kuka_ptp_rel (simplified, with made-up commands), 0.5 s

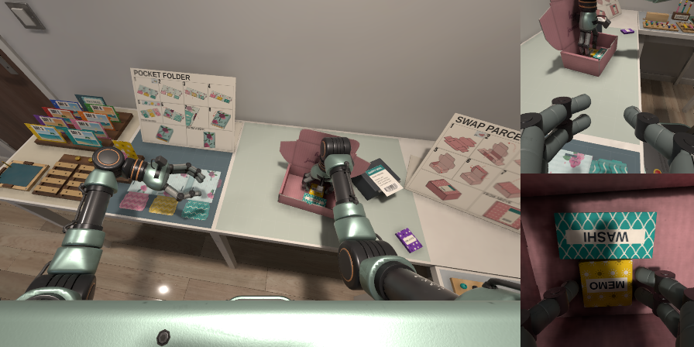R joints 22 -3 72 -3 -94 -70, 540 -217 821, 0 0 -100, 32 95 0, 58, tips 0 -39 145, 12 37 147, -12 37 147. L joints 10 26 87 88 -95 6, 467 192 969, -1 -88 -47, -100 1 0, 34, tips 0 26 145, 12 -25 147, -12 -25 147. Torso joints 796. Base. Head 0 56. Camera 125 1 1545, 56 0 -83, 0 -100 0

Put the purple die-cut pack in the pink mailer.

R: PTP_REL {A1 0.48, A2 0.21, A3 3.38, A4 0.65, A5 -4.41, A6 -0.65}
R: GRIP(62.1)
R: SET_index({index_x 0.0, index_y 1.2, index_z 0.0})
R: SET_middle({middle_x 0.0, middle_y 1.2, middle_z 0.0})
L: GRIP(33.4)
